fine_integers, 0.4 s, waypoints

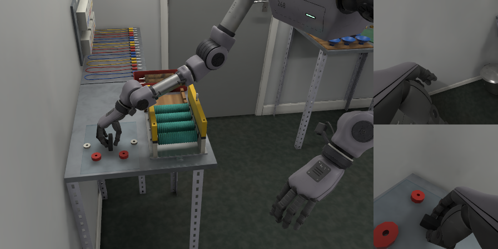R 606 -298 16, 7 19 -98, 95 -31 0, 18, tips 15 28 124, 22 62 126, 5 62 126, -12 63 122, -31 63 109. L 355 387 235, 0 0 -100, -100 0 0, 96, tips 15 12 123, 26 -105 124, 5 -106 125, -16 -106 122, -40 -102 103. Base. Camera 840 729 836, -39 -71 -58, -88 47 2
60617,-29825,1649,-24395,-17679,-2520,1849,1535,2849,12427,2178,6202,12556,500,6194,12553,-1215,6252,12163,-3140,6292,10905,35508,38720,23518,22204,-22219,2,9600,1503,1196,12310,2592,-10541,12444,500,-10618,12530,-1612,-10633,12169,-3972,-10202,10319,0,0,0

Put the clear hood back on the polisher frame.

60658,-29843,1709,-24404,-17682,-2524,0,1535,3146,12437,2154,5766,12492,500,5860,12500,-1090,5373,12177,-2987,5543,10906,35529,38716,23526,22205,-22218,3,9600,1503,1195,12310,2592,-10541,12444,500,-10617,12530,-1611,-10632,12168,-3972,-10201,10319,12,-19,-1
